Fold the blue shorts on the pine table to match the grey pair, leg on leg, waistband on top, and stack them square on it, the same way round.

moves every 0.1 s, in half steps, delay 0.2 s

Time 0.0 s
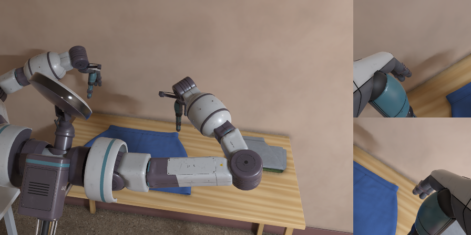C531 R519740644500600500515500599119t521486652i530630654m506630655e575714523 L407738709501600500485501401119t522514652i530370654m506370654e296723657

hold
R513496498499502499500
R534488492498506496500
R555478490498512493500
R567474487497514492500
R577470485495516490500
R583468482494518489500
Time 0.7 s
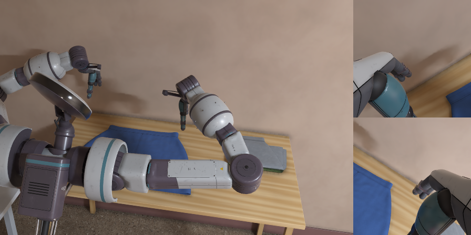C531 R529737642503600498521501598119t521486652i530630654m506630655e576721523 L407738709501600500485501401119t522514652i530370654m506370654e296723657

R591464482493520486500
R595462480493520486500
R598462480493520486500
R601462480495520485500
R602460481493520483500
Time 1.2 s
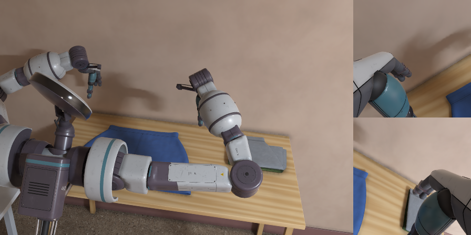C531 R552728638512599492537503593119t521486652i530630654m506630655e576726524 L407738709501600500485501401119t522514652i530370654m506370654e296723657

R601460480492520485500
R598460480493520486500
R594464481495520485500
R588466485496518486500
R580468485495516488500
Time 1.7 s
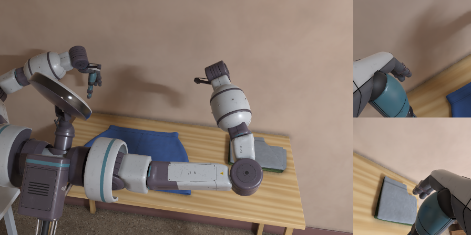C531 R577719633520597485552502585119t521486652i530630654m506630655e576722523 L407738709501600500485501401119t522514652i530370654m506370654e296723657

R571470486496516489500
R562476488496514489500
R542484492497508492500
R521492497
hold
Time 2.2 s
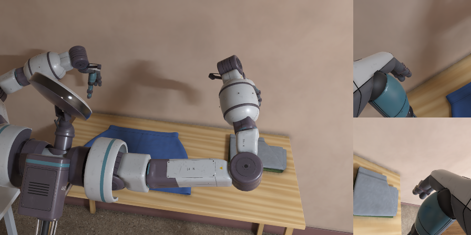C531 R594712630526594479562500578119t521486652i530630654m506630655e574714521 L407738709501600500485501401119t522514652i530370654m506370654e296723657

hold
hold
B499500499
B495497490
B488492474
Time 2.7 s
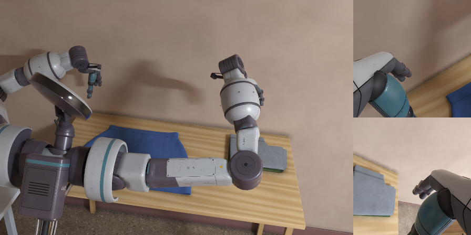C531 R595712630527594479562500578119t521486652i530630654m506630655e574713520 L407738709501600500485501401119t522514652i530370654m506370654e296723657

B479486456
R506502490 B471482442
B465480432
B462479427
B463479428
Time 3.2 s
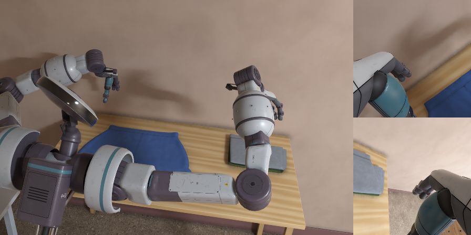C531 R615712587523594474574500568119t521486652i530630654m506630655e577713482 L442738694501600500470500405119t522514652i530370654m506370654e324723660

B467481435
B473484445
B480488460
B489493477
hold
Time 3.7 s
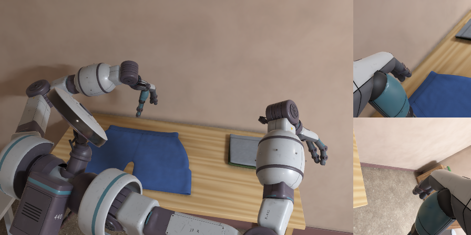C531 R630712522517594471586500551119t521486652i530630654m506630655e571714428 L484737663500600501450501413119t522514652i530370654m506370654e362723656

hold
hold
hold
hold
hold
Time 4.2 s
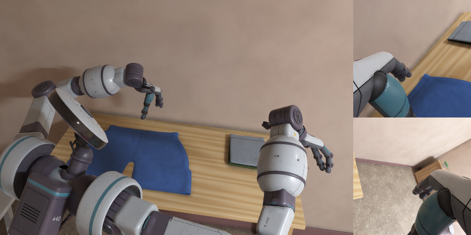C531 R630712520517594470587500549119t521486652i530630654m506630655e570713425 L485738663501600500449500414119t522514652i530370654m506370654e363723655

hold
hold
hold
hold
L491506508500506500500t500499500i500501500m500502500
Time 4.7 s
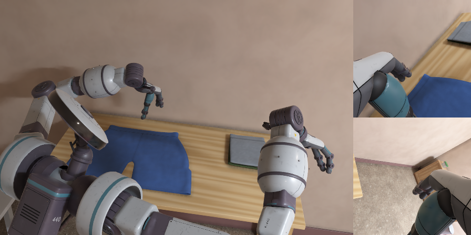C531 R630712519517594470587500549119t521486652i530630654m506630655e570713425 L486738662501600500449500414119t522514652i530370654m506370654e363723655

L483516519500512500500t500495501i500505501m500505500
L475524528500516500500t500492501i500508501m500508500
L472526529500518500500t500490501i500510501m500510500
L469528532500520500500t500490500i500510500m500511500
L468530533500522500500t500489500i500510500m500511500
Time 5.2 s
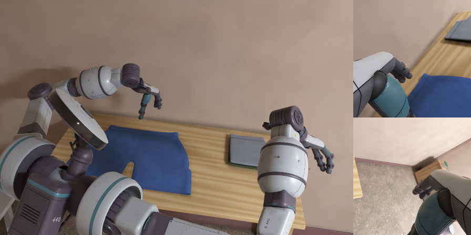C531 R630712519517594470587500549119t521486652i530630654m506630655e570713425 L481741667500600500441501419107t522506653i530379655m506378654e356727655

L464532538499524499500t499489500i500510500m500511500
L461534541499524499500t499489500i500510500m500511500e440522487
L459536544499526499500t500489500i500511500m500511500
L459536544500528500500t500489500i500510500m500511500
L457538545500528500500t500490500i500511500m500511500
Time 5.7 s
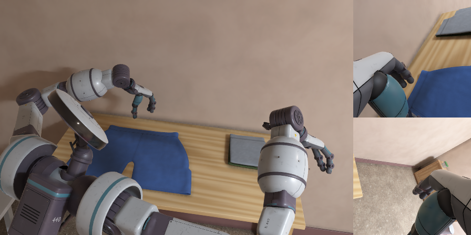C531 R630712519517594470587500549119t521486652i530630654m506630655e570713425 L471751677500600500424500436070t521487653i530397655m506397654e343733652

L459540546500528500500t500499500i500501500m500501500
L458540548500530500500t501490499i500507499m500503499
L455540548499530499500t500501500i500503500m500502500
L455542548499530499500t500497500m500504500e467512486
L455542548500530500500t500496500i500503500m500501500e471512488
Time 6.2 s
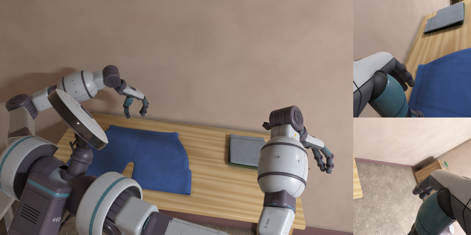C531 R630712519517594470587500549119t521486652i530630654m506630655e570713425 L461760688500600500411500455052t522478653i530407654m506404654e332739648

L456540547500530500500t501485498i500509498m500504499
L456540547500528500500t500499500i500499500m500501500
L457540545500528500500i500497500
L459538544500528500500
L460536542500528500500
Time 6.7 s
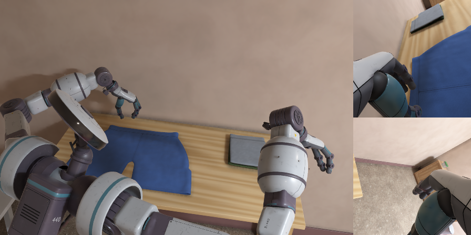C531 R630712519517594470587500549119t521486652i530630654m506630655e570713425 L449770700501600500402501479046t522474653i530409654m506407654e327743645

L463534542500526500500
L464534540499524501500
L467530537499522501500e509504502
L470528534501520501500
L471526530501520501500
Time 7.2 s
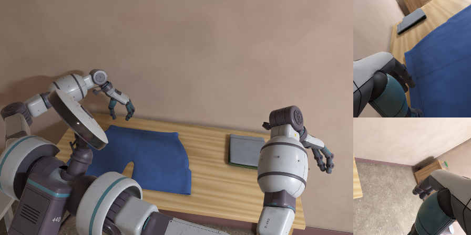C531 R630712519517594470587500549119t521486652i530630654m506630655e570713425 L440779710501600499400501501049t521477653i530407654m506407654e328747645

L473524527500518500500
L479520524500514500500
L487512515500508500500
hold
hold
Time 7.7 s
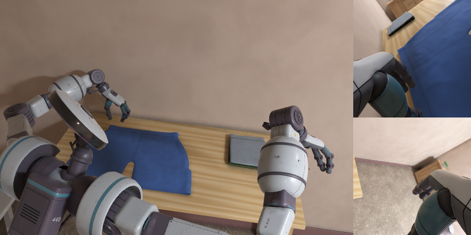C531 R630712519517594470587500549119t521486652i530630654m506630655e570713425 L434784716501600500401501515049t521477653i530407654m506407654e331749646

hold
hold
R500502500
R499506501500498503500
R499512501
R497518503500496506500
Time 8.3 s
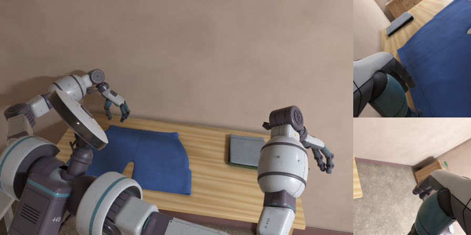C531 R630712519517594470587500549119t521486652i530630654m506630655e570714425 L434784716501600500401501515049t521477653i530407654m506407654e331749646

R496524504500494506500
R495528506501494508500e503520500
R493532507501494511500
R491532508501492511500
R488538513501488511500
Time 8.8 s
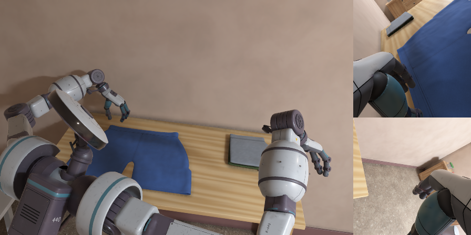C531 R629718520513595471585505553119t521486652i530630654m506630655e571719425 L434784716501600500401501515049t521477653i530407654m506407654e331749646

R487544518502486513500
R484546524502486515500
R480546528501484517500e512540516
R477546533501482517500
R470550543504478517500e516556536
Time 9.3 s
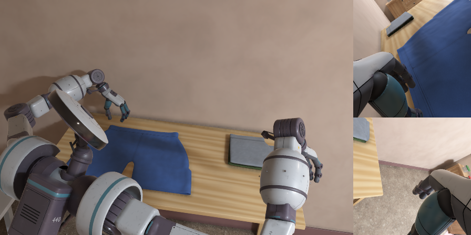C531 R625728524505596473577513562119t521486652i530630654m506630655e574729429 L434784716501600500401501515049t521477653i530407654m506407654e331749646

R462564558504474520500e517562539
R456570571506472524500
R447572581506472527500
R436570590509470529500e515564559
R427568595509468529500e512560559
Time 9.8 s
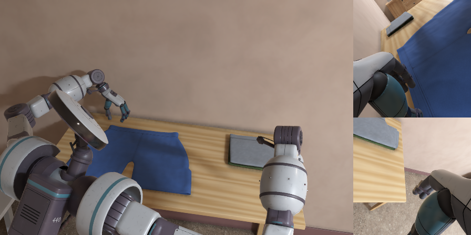C531 R615742538494597476559523577119t521486652i530630654m506630655e578745439 L434784716501600500401501515049t521477653i530407654m506407654e331749646

R417564600509466529500e511560569
R407558605510464531500e510562576
R399550608512462529500e508560582
R389540607512462529500e505554588
R378532605510460528500e503548596
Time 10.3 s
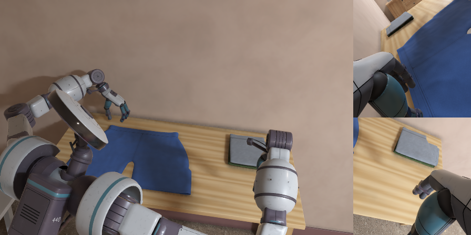C531 R593758562476595478527528592119t521486652i530630654m506630655e581760458 L434784716500600500401500515049t521477653i530407654m506407654e331749646

R369522603510458528500e500544599
R362516599510456528500e496540604
R356506594509456529500e492534608
R351498587509456526500e488528610
R351494584510460522500e484522611
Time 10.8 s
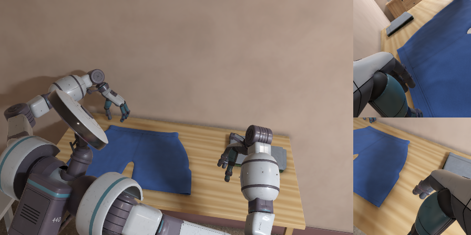C531 R560764588464589474485522596119t521486652i530630654m506630655e580770484 L434784716500600500401500515049t521477653i530407654m506407654e331749646

R352496588512464513500e480516613
R354496593514470505500e477510613
R351496590517472502500e473506615
R349494583518474500500e469500611
R346492575518474497500e466494608
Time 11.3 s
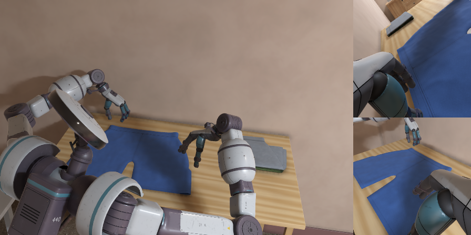C531 R522763609463588469452511587119t521486652i530630654m506630655e575773514 L434784716500600500401500515049t521477653i530407654m506407654e331749646

R344490565520474496500e461490604
R342490552518472497500e458484602
R342490542518472497500e456480598
R343490532517474496500e453476595
R346492524518474495500e450474589
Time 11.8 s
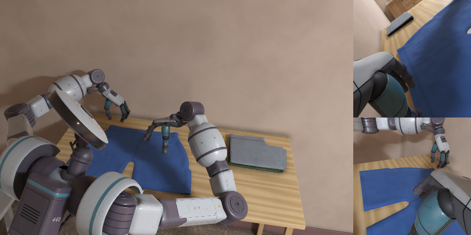C531 R483761625473592474432501573119t521486652i530630654m506630655e564769541 L434784716501600500401501515049t521477653i530407654m506407654e331749646

R349492516518474495500e449470585
R357496507517476496500e447472578
R362498499515476495500e448470574
R369500494515476495500e448468568
R375502488515478495500e447466563
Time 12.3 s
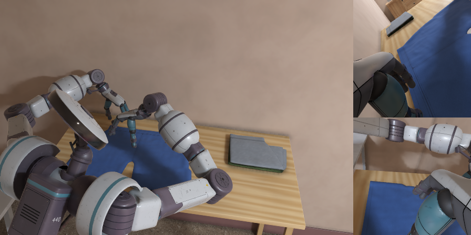C531 R445760629483597481417496555119t521486652i530630654m506630655e551761562 L434784716501600500401501515049t521477653i530407654m506407654e331749646

R384506483512478495500e448468556
R394508478512480495500e451470550
R402510478511480496500e452472545
R411510477511482496500e457472539
R419510477510482495500e457472537
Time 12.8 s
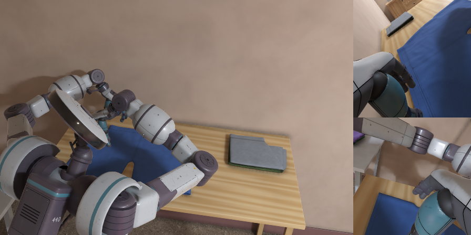C531 R416761625492599490407496537119t521486652i530630654m506630655e537752577 L434784716501600500401501515049t521477653i530407654m506407654e331749646

R429512475508484497500e458476532
R437512474507486495500e462480528
R446512476505488497500e469482523
R452512479505488497500e471482520
R461510481505490497500e474486517
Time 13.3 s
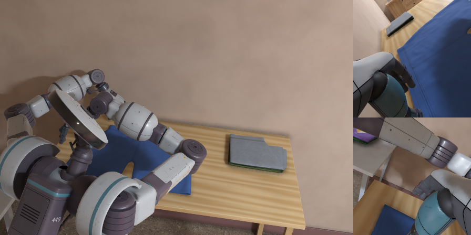C531 R398764619498600496403499523119t521486652i530630654m506630655e527746585 L434784716501600500401501515049t521477653i530407654m506407654e331749646

R468508485504492498500e478488513
R475506489503494500500e484492510
R484506491503496500500e489494506
R491504495e495498503
hold
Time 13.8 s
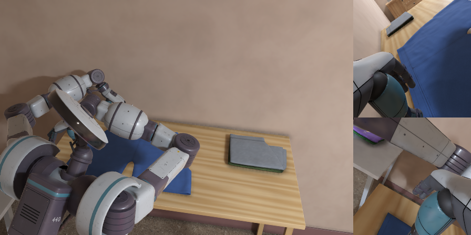C531 R389766615500600499401500516119t521486652i530630654m506630655e521743588 L434784716501600500401501515049t521477653i530407654m506407654e331749646

R500500500
hold
hold
hold
R500506500t500503501i500497501m500497500 L500504500
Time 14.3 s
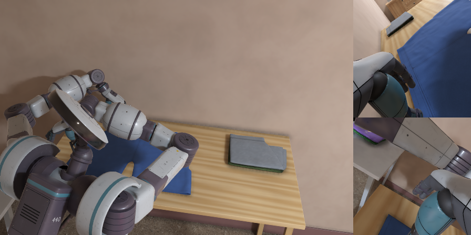C531 R389767614500600500401500516119t521486652i530630654m506630655e521743588 L434784716501600500401501515049t521477653i530407654m506407654e331749646

R500514500t500506501i500494501m500493500 L500506500
R500520500t500509501i500491501m500490500 L500510500
R500522500t500510500i500490500m500489500 L499510501
R501526499t500510500i500490500m500489500 L499510501
R501528499t500511500i500490500m500489500 L499510501
R500530500t500511500i500490500m500489500 L500514500
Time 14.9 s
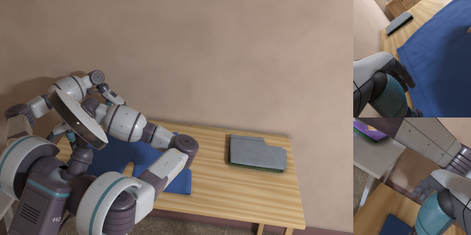C531 R389771614500600500401500516100t522497653i530618655m506618654e522746588 L433786716501600500401501515049t521477653i530407654m506407654e331750646

R500530500t500512500i500489500m500489500 L500516500
R501532501t500511500i500489500m500489500 L500516500
R503534500t500511500i500489500m500489500 L500514500
R501536499t500510500i500490500m500495500 L500514500
R501534499501498501500t500502500i500495500m500495500e505518494 L500514500
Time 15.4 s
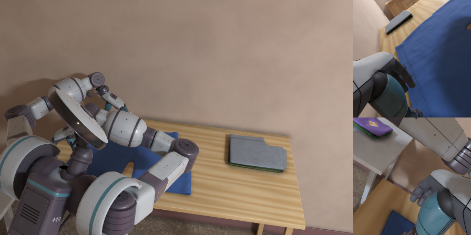C531 R389778614500600500401500516066t522514653i530601655m506601655e523751586 L433789716501600500401501515049t521477653i530407654m506407654e330751646

R500534500t500502500i500497500m500496500e505516494 L500516500
R501534499t500498500m500499500 L500516500
R501534499t500506499i500495499m500499499 L500514503
R501532499t500501500i500499500m500499500 L500514503500500497500
R500530500m500499500 L500514500
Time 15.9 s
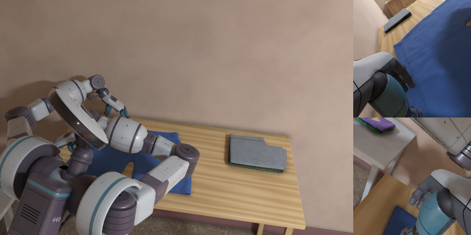C531 R389787614499600500401499515054t522520653i530593655m506595654e524756585 L433793716501600500401501515049t521477653i530407654m506407654e330753645

R500528500499500501500t500506500i500497500m500497500 L499514499
R500526500t500501500i500501500m500499500 L500510500
R501524499 L500510500
R501522499m500501500 L500510500
R500518500 L500508500
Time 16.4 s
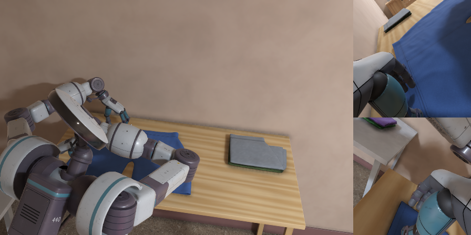C531 R389795614498600500401498515047t522525653i530591655m506592654e524761583 L433796717502600500401502515049t521477653i530407654m506407654e330754645

R500510500
hold
R500500500
hold
hold
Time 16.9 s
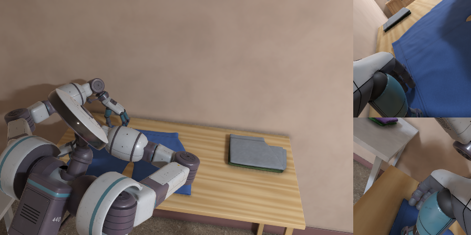C531 R389798614498600500401498515050t521523653i530593655m506593654e524762583 L433798717502600500401502515049t521477653i530407654m506407654e330755645

R500502500 L500502500
R500504500 L500506500
R500506500 L500508500
R500506500 L500508500
R500506500 L500506500
R500506500 L500506500
R500506500 L500508500
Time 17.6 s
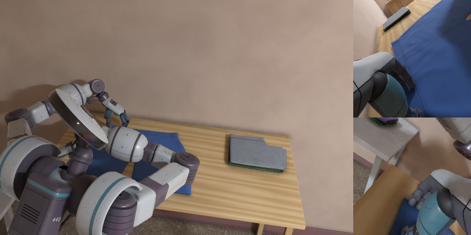C531 R389799614498600500401498515050t521523653i530593655m506593654e524763583 L433799717502600500401502515049t521477653i530407654m506407654e330755645

R500506500 L500508500t500501500
R500506500 L500508500
R499506501
R499508501 Li500499501
hold
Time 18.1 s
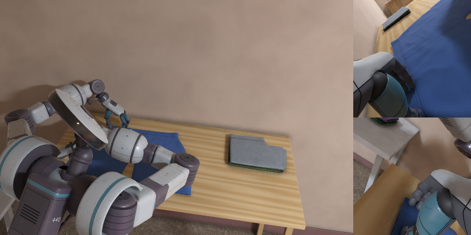C531 R389800613498600500401498515050t521523653i530593655m506593654e524764582 L433799717502600500401502515049t521477653i530407654m506407654e330756645

hold
Lt501501501m499499501
hold
Lt501502501i501498500
Rt500501501
R501506501t500502501i500498500m500499501 Lt501498500i500503500m500502500
R504506501t500505500i500495500m500496500 L501510501t500494500i500506500m500505500
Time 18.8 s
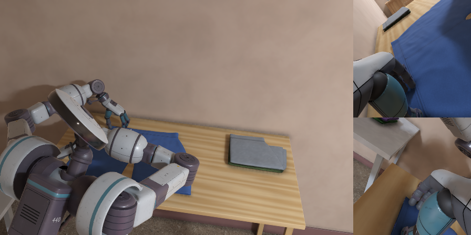C531 R389800613499600500401499515050t521523653i530593655m506593654e524764583 L434799716502600500401502515049t521477654i530407655m505407655e330756645

Rt500506500m500495500 L504508501m501506500
R507508501t500506500i500495500m500495500 L506508500i500507500m500506500
R507506501i500495500m500495500 L506510500t500494500i500507500m500506500
R507506501t500505500i500495500m500495500 L506508500i500507500m500506500
R506506500t500505500i500494500m500495500 L504508501t500494500i500508500m500506500
R506506500t500505500i500494500m500495500 L504510501t500493499i500508499m500506499
